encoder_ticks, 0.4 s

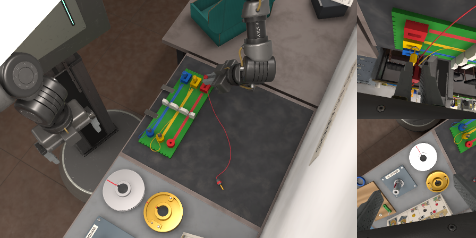R joints 118 17 -96 131 -73 22 -153, 372 -103 394, 0 0 -100, 0 100 0, 110. L joints 80 43 -127 83 -72 36 -38, 328 383 99, -67 -23 -71, 32 -95 1, 13. Torso joints 867. Base. Camera 799 -107 1166, -36 26 -90, 66 75 -5
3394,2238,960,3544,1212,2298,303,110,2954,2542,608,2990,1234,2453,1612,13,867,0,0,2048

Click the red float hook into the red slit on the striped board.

3394,2238,961,3545,1212,2298,304,110,2908,2525,603,2947,1263,2444,1597,0,867,0,0,2048
